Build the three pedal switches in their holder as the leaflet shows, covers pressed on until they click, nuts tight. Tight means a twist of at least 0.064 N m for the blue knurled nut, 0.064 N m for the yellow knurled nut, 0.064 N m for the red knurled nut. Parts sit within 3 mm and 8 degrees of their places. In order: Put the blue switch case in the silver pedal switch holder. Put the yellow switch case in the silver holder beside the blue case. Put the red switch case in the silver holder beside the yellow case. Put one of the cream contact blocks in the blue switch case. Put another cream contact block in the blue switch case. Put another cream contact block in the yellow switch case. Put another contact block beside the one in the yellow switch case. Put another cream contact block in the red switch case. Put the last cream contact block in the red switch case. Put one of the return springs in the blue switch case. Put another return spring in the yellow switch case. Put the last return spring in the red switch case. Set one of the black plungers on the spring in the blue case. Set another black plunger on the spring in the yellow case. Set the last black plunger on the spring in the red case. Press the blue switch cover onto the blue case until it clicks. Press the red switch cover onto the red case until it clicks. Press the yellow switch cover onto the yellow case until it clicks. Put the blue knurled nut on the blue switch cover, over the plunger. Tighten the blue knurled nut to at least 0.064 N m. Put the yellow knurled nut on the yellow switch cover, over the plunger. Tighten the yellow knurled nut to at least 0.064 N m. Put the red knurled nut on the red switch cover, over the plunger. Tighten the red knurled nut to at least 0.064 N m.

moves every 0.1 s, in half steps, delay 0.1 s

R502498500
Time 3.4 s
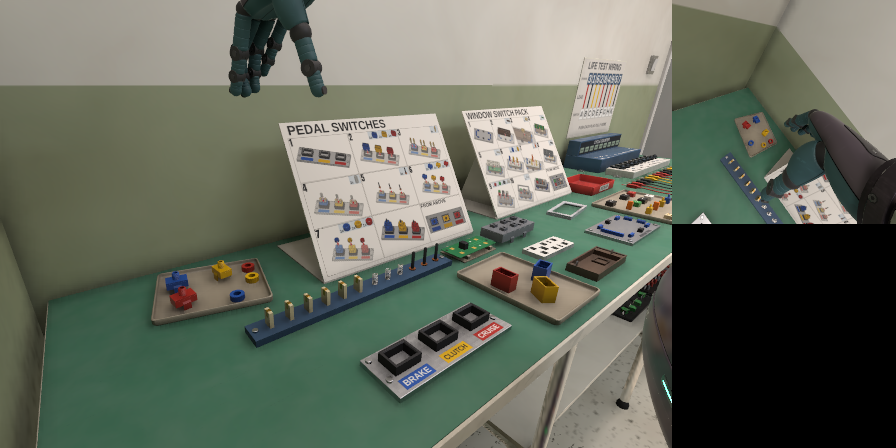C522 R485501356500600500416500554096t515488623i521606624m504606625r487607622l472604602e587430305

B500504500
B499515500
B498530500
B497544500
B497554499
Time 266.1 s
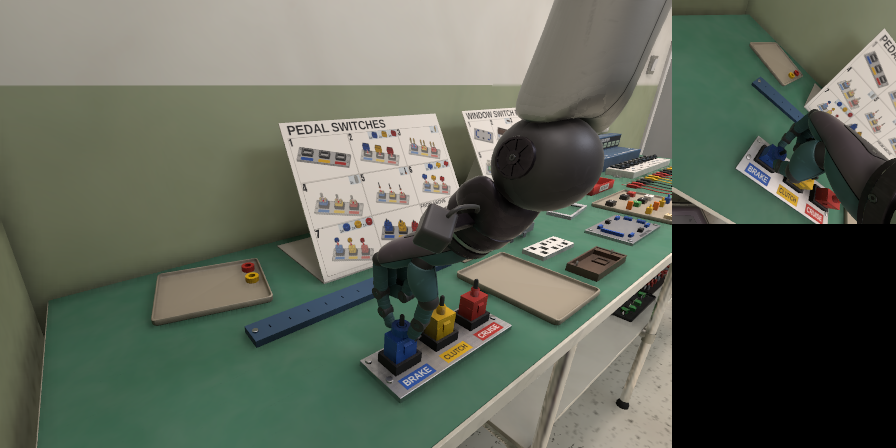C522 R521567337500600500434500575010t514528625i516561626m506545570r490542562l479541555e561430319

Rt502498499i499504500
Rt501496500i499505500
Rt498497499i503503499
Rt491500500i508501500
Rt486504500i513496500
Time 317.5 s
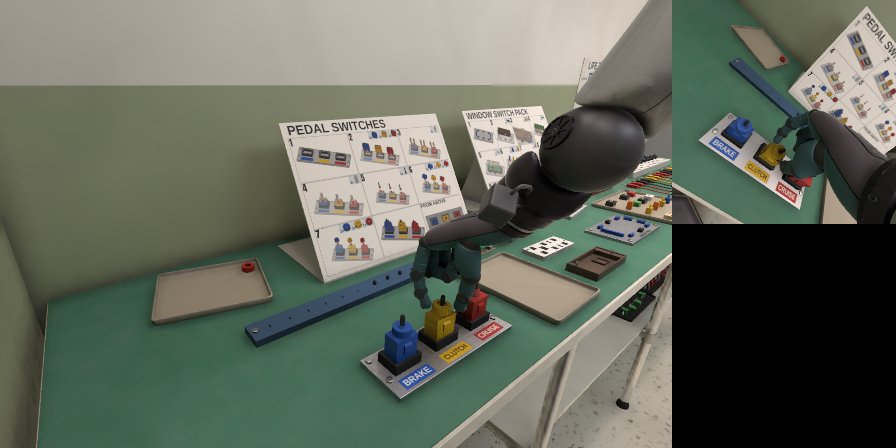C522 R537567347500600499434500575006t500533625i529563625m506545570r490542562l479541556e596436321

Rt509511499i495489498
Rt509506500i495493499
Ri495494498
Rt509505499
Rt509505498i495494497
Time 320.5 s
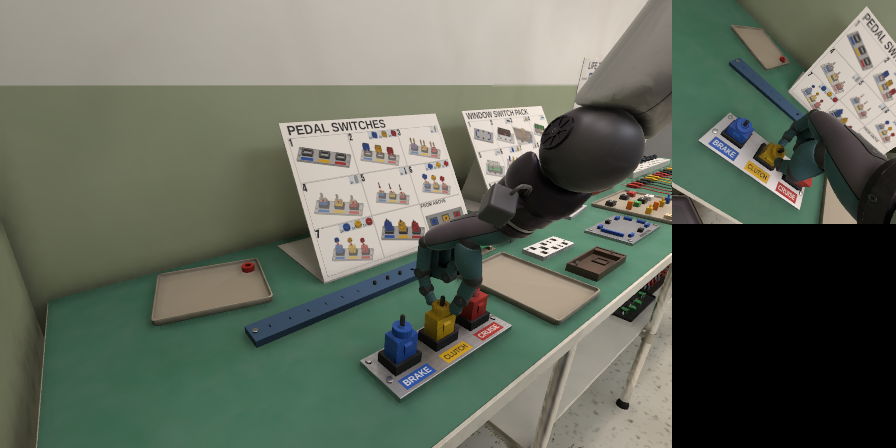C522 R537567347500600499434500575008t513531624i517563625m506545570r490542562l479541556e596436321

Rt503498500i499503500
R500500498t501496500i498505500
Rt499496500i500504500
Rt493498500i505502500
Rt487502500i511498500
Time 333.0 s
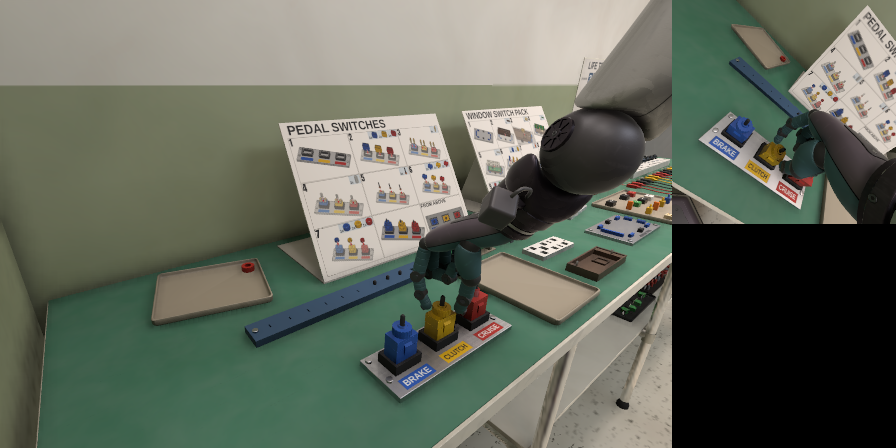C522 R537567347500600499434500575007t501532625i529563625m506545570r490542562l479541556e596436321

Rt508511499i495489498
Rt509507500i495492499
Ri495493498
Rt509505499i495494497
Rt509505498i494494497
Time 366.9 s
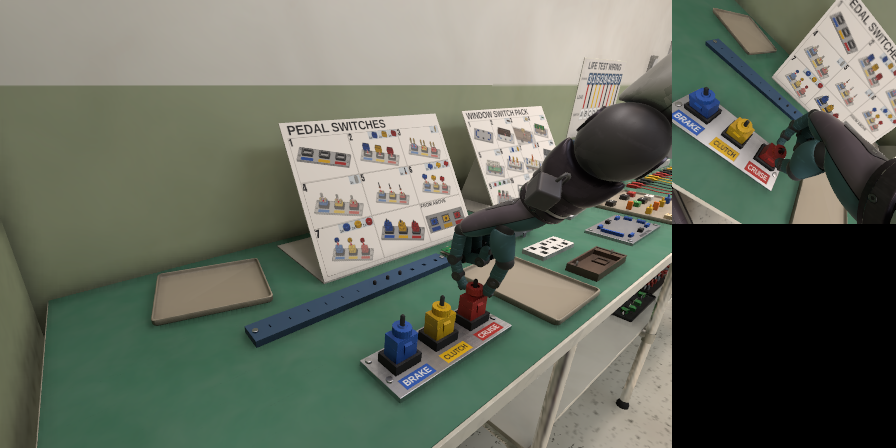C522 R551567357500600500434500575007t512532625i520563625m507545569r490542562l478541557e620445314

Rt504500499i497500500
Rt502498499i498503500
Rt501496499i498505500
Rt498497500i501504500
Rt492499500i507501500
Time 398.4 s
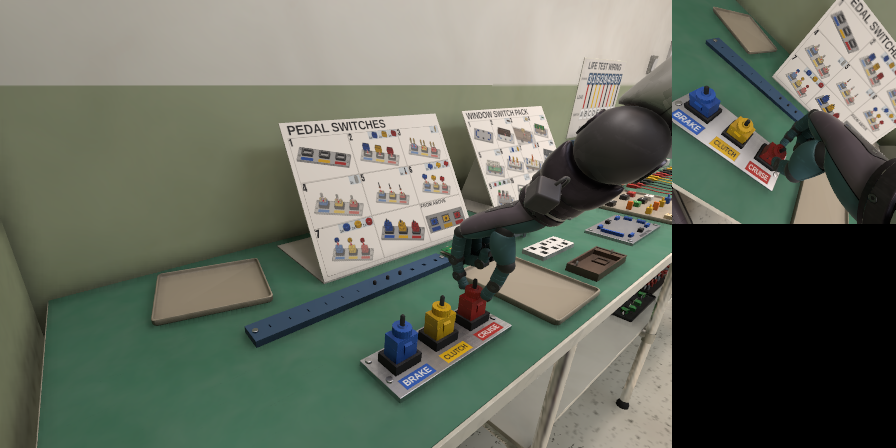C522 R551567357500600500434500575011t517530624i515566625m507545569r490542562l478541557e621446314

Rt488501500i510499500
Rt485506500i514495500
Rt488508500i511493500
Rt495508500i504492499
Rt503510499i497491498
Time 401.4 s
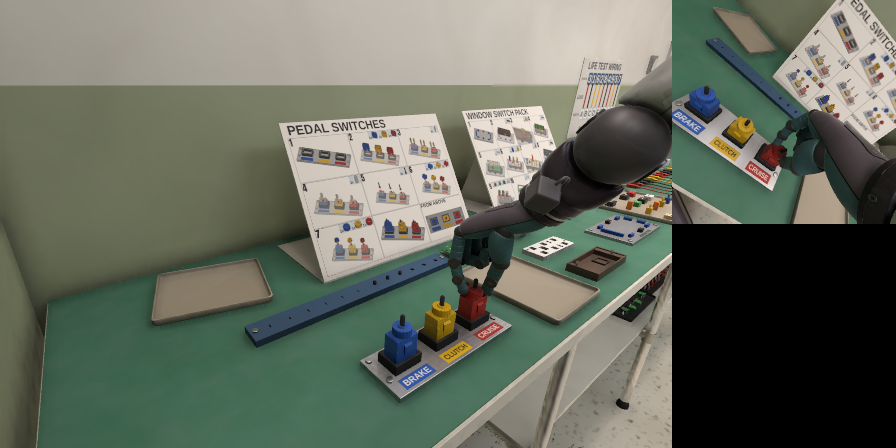C522 R551567357500600500434500575001t504536625i526559625m507545569r490542562l478541557e621446314

Rt511507498i494494497
Rt511508497i494493497
Rt510509497i494492497
Rt509510496
Rt507511497
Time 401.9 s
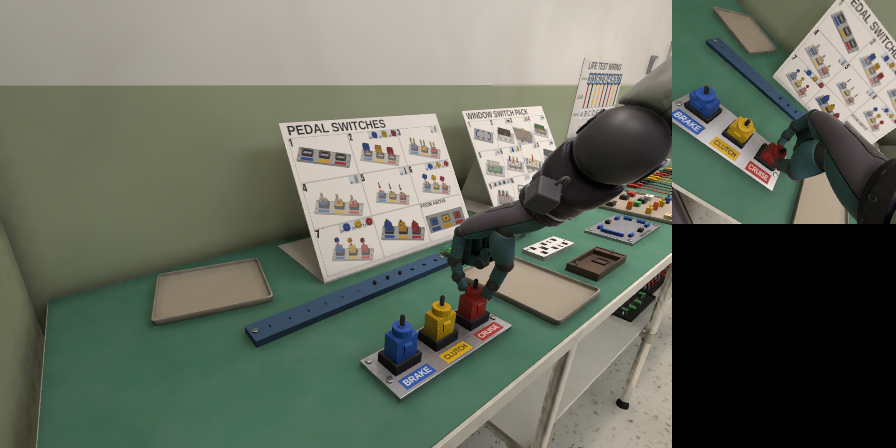C522 R551567357500600500434500575008t513531625i519563625m507545569r490542562l478541557e621446314

R500500498t503499499i499503500
Rt501496500i499505500
Rt499496500i500505500
Rt493498500i505502500
Rt487502500i511498500
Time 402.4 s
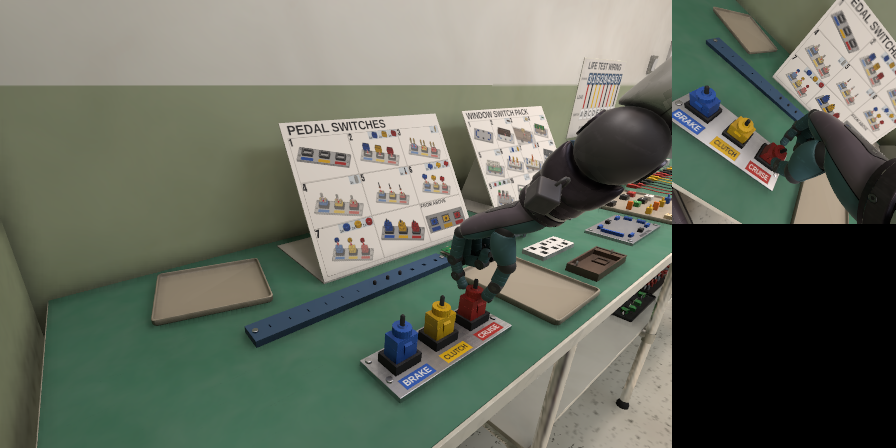C522 R551567357500600500434500575013t517528625i515568625m507545569r490542562l478541557e621447314

Rt485506500i514494500
Rt489508500i510493500
Rt497509499i503492499
Rt505510499i497490498
Rt508511499i494489498
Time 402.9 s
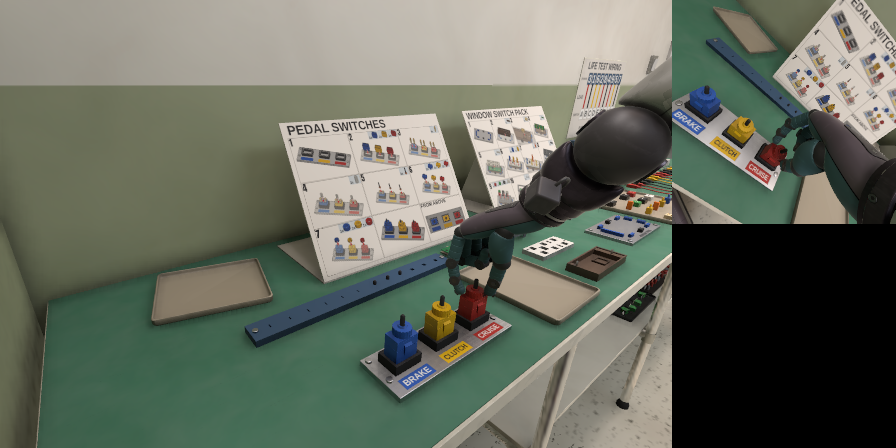C522 R551567357500600500434500575004t501534625i530561625m507545569r490542562l478541557e621447314

Rt509506500i496493499
Ri496494498
Rt510505499i496494497
Rt510506498i494494497
Rt511506497i494494497
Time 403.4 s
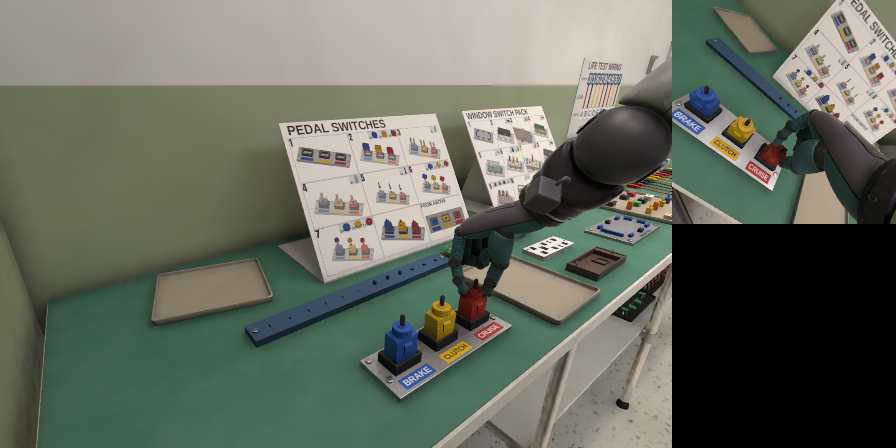C522 R551567357500600500434500575002t505536625i526559625m507545569r490542562l478541557e621446314

Rt511508497i494494497
Rt510509497i494492497
Rt509510497
Rt508511497
Rt504500500i498501500
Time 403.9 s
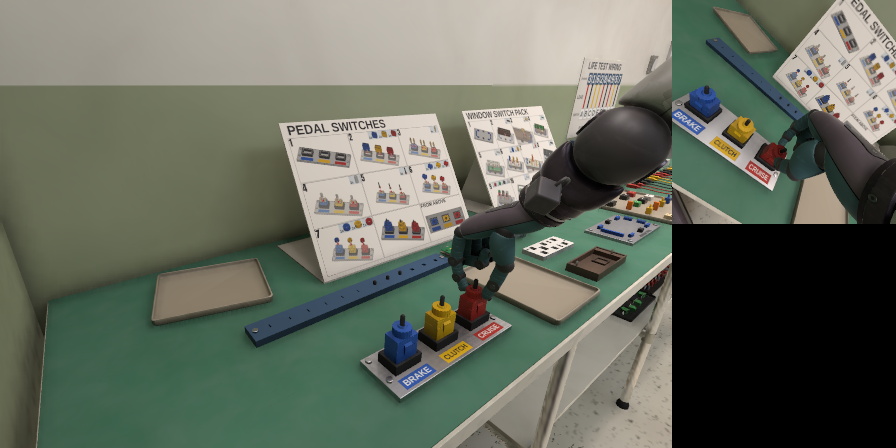C522 R551567357500600500434500575008t514531625i517564625m507545569r490542562l478541557e621447314

Rt503497500i499504500
Rt502496500i499505500
Rt497497499i503503499
Rt489500500i509500500
Rt485505500i514496500
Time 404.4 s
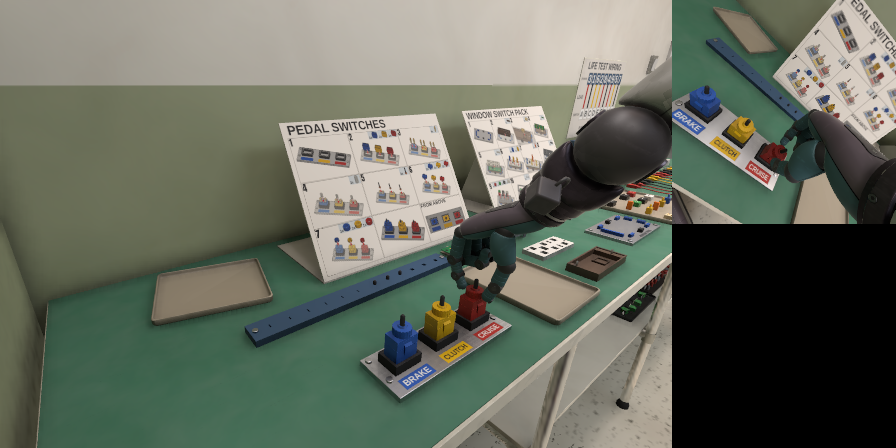C522 R551567357500600500434500575014t517528625i516568625m507545569r490542562l478541557e621447314

Rt486507500i513494500
Rt494508499i506492499
Rt502510499i498491499
Rt508511499i494489498
Rt509507500
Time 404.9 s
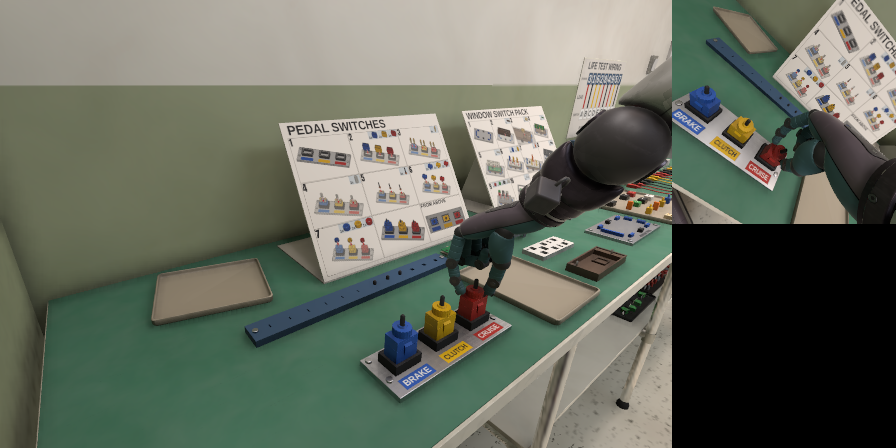C522 R551567357500600500434500575002t502536624i530560624m507545569r490542562l478541557e621447314

Ri496494498
Rt509506499i496494498
Rt510506498i495495497
Rt511506498i494494497
Rt512507497i494494497
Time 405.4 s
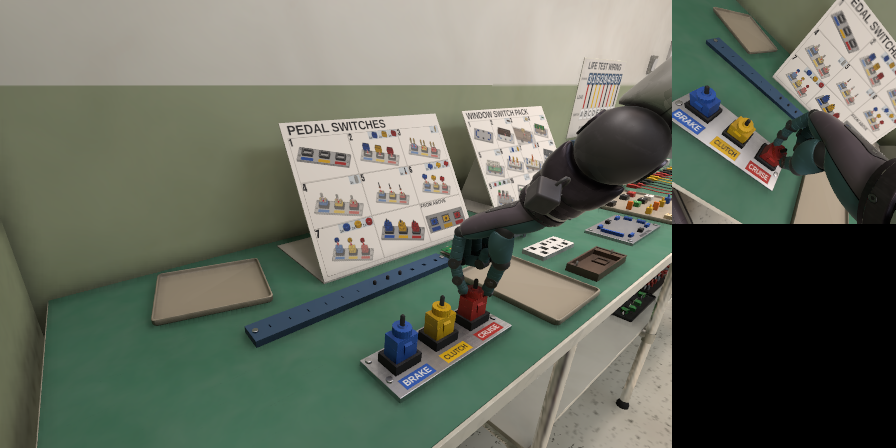C522 R551567357500600500434500575002t504536625i526560625m507545569r490542562l478541557e621446314

R500500500t512508497i493493497
R500500500t512509497
Rt513509498i496492498
Rt510510498
Rt508505499i499496499
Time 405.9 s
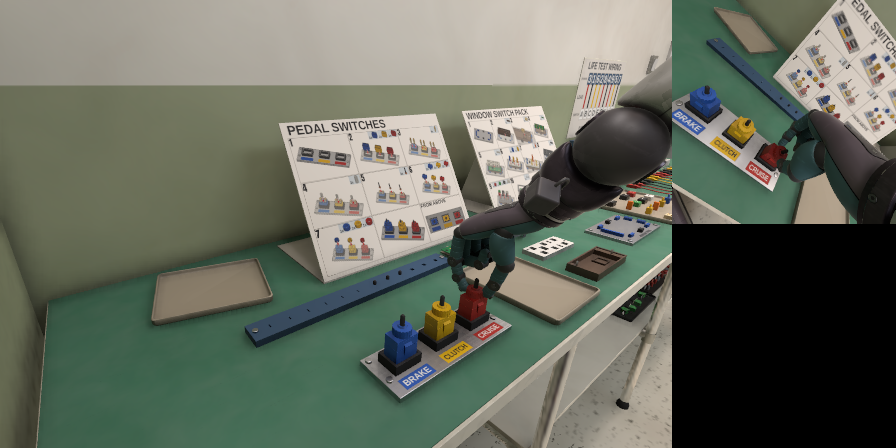C522 R551568357500600500434500575007t509532624i517563625m507545569r490542562l478541557e621447314

Rt507498500i499503500
Rt507495500i499506500
Rt506496500
Rt501497500i499503500
Ri500501500
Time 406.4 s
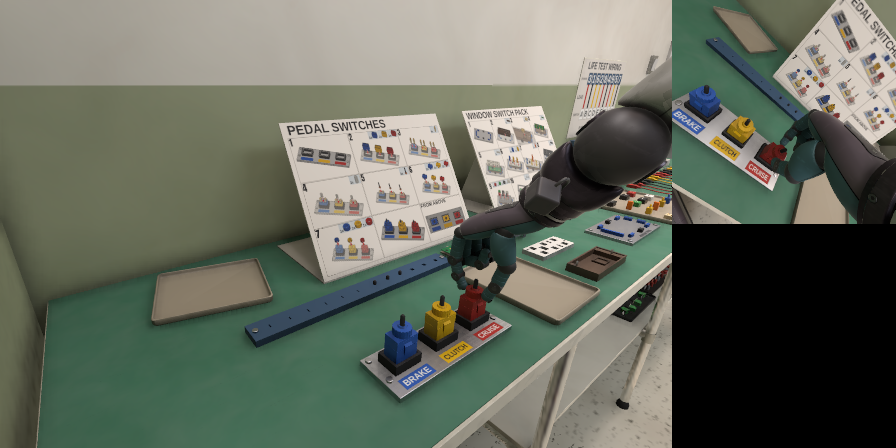C522 R551568357500600500434500575013t517528624i515568625m507545569r490542562l478541557e621447314

hold
hold
Rt499499500i500499500m500499504r500500502l500499501
Rt498499500r500498504
Rt499502500i500498500m500499504l501498503
Rt499505500i500496500r500499502
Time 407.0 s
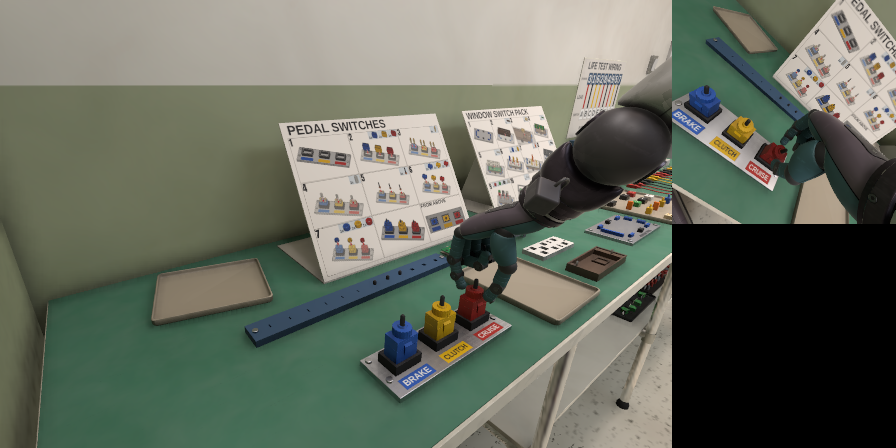C522 R551568357500600500434500575015t516526624i515568625m507544573r490541565l478540558e621447314

Ri500496500
Rt500504500i500496500
Rt500499500i500495500
Rt500505499i500495499r500500499l500501499
Rt501513496i502488496m500500497r500500497l500500498
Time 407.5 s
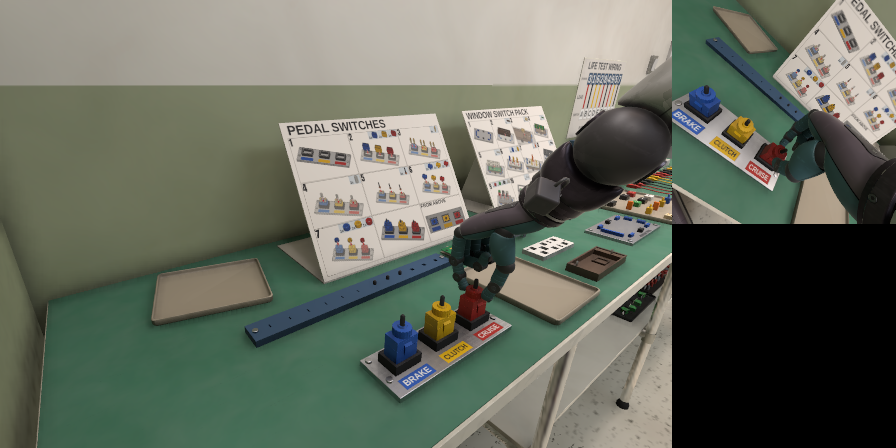C522 R551568357500600500434500575010t515529625i515564626m507544574r490540566l479539560e621447314

Rt502521493i503483493l501500497
Ri503483494m500500497r500500497l501500497
Rt502520493i503482494m500500497r500500497
R498500498m500500497r500500497l501500497
R498500498500508500500m500500497r500500497l500500498
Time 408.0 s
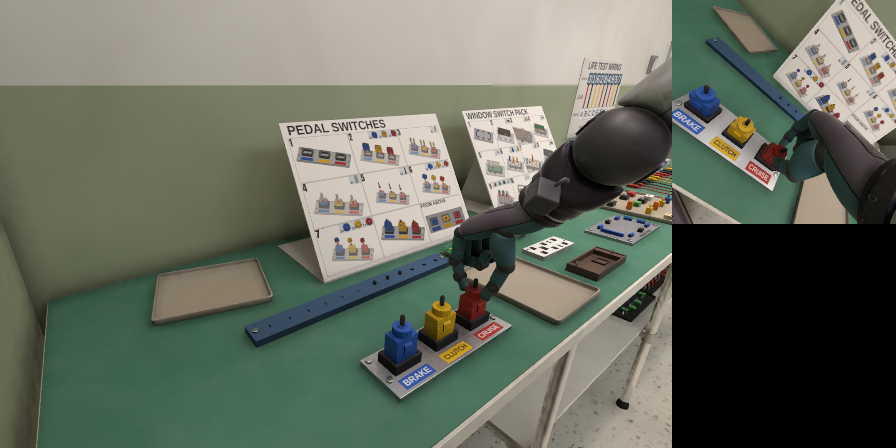C522 R551568357500600500434500575007t516532624i516563625m507544570r490540562l479539556e621447314

R498500498500520500500i502481493m500500497r500500497l500500498
R500500498500528500500m500500497r500501497l500500498
R500500500502532500500
R500500500500532498500m500500497r500501498l500501498e500512508
R500498500500532498500
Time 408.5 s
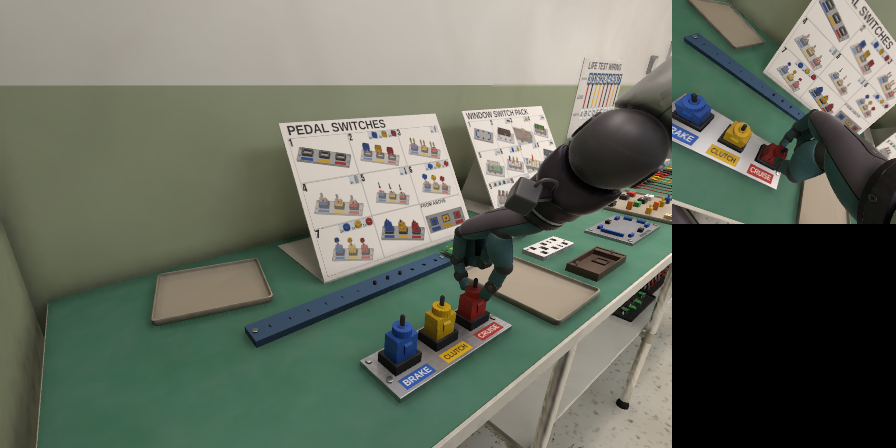C522 R551568357499600500447500585007t513532624i515563625m507544566r490541558l479539553e621448315

R500498498500526500500
R500500498t506519494m500501499r499501499l500501499
hold
Rt509519494l500501499
Ri503482494r500501499l500501500
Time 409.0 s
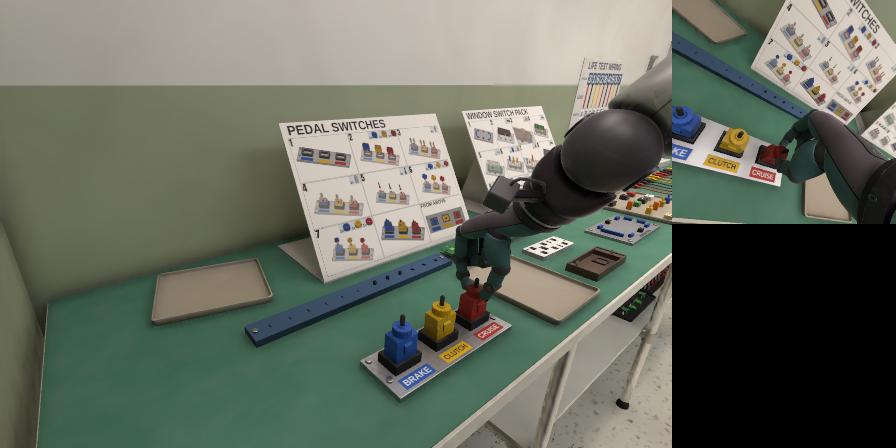C522 R551568357499600500459500591007t511532624i515563625m507545563r490542556l478541551e621450316

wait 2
Rt506513497i501488497
Rt501503499i500497499
Rt500499500i500502500
Rt500497500i500504500
Rt501493500i500507500m500500501r500499501l500499501
Rt503479500i500521500m500499505r500499504l501498503
Rt503480500i500518500m500498507l501497504
Rt503486500i500512500m499498508r500499507l501499505
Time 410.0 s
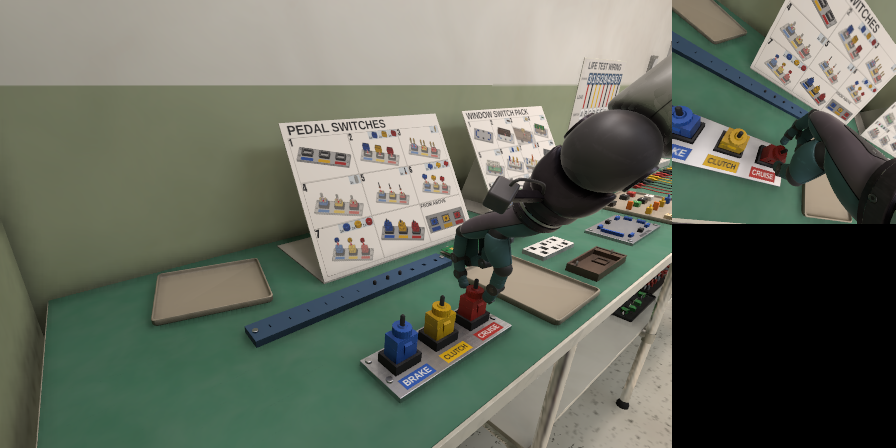C522 R551568357499600500459500591021t512523624i515572625m507545564r490541557l478541552e621450316

Rm499500506
Rr500499505l501499503
Rm500501502r500500502l500500502
Rr500500502l500500502
R500492498m500500501
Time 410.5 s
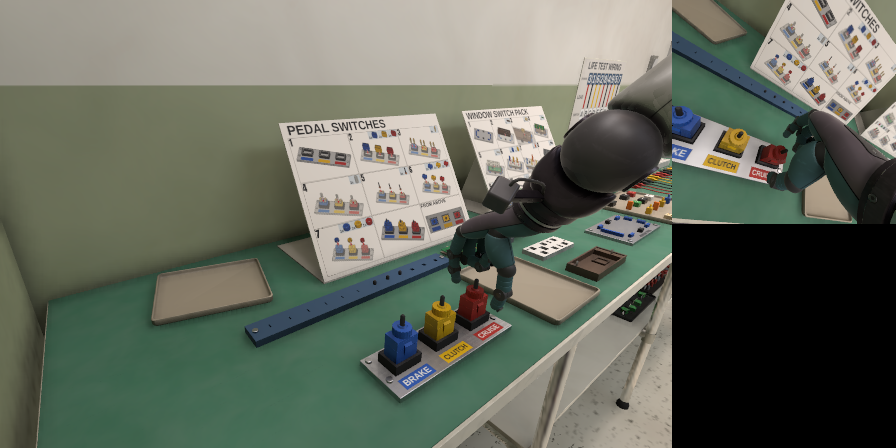C522 R551568357499600500459500591040t515509624i515584625m506544573r490540565l479539558e621450316

R500474498
R500450496
R500422492
R501402482
R503396470500498498500
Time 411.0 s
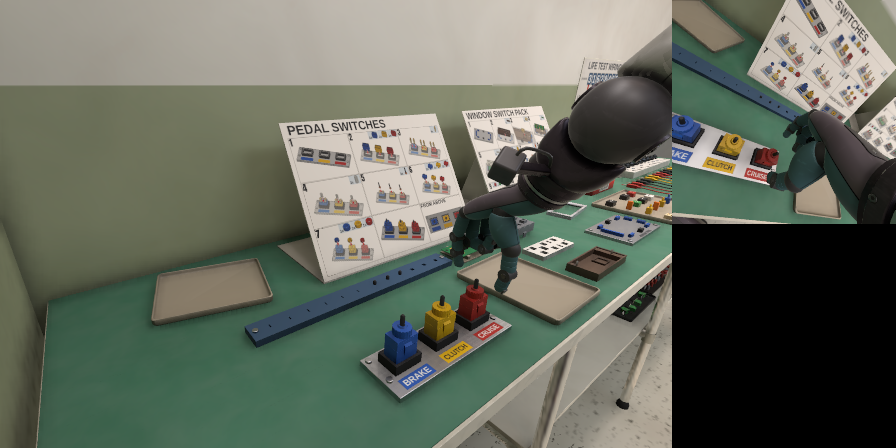C522 R551559356499600500459500591040t515509624i515584625m506544574r490540566l478539559e618441312

R505406464
R505426464
R503448472500498500500
R501470484
hold
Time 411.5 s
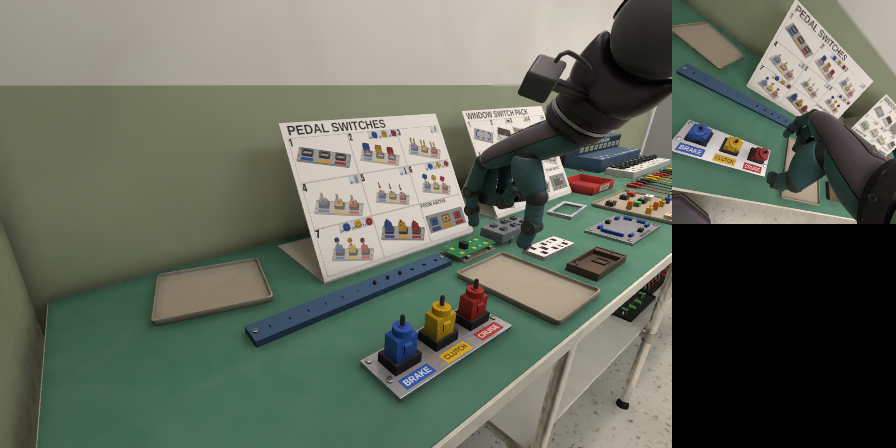C522 R552542350500600501458500591040t515509624i515584625m506544574r490540566l478539559e603419291

hold
hold
hold
hold
hold
